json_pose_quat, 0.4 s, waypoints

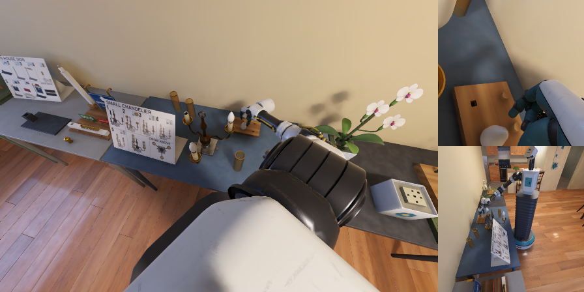R 384 -610 840, 0 0 -100, 96 -26 0, 29, tips 15 16 124, 15 77 125, 6 44 74, -10 40 66, -21 39 60. Base. Head -44 57. Camera 39 -55 1547, 39 -37 -84, -70 -72 0
{"arm": {"position": [0.384, -0.610, 0.840], "rotation": [0.001, -0.795, -0.607, -0.002], "gripper": 0.029, "thumb": [0.015, 0.016, 0.124], "index": [0.015, 0.077, 0.125], "middle": [0.006, 0.044, 0.074], "ring": [-0.010, 0.040, 0.066], "little": [-0.021, 0.039, 0.060]}, "base": [0.000, 0.000, 0.000], "head": [-0.773, 1.000]}

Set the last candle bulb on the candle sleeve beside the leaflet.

{"arm": {"position": [0.385, -0.610, 0.813], "rotation": [0.000, -0.795, -0.607, -0.002], "thumb": [0.015, 0.017, 0.125], "middle": [0.006, 0.044, 0.073], "little": [-0.021, 0.038, 0.059]}}
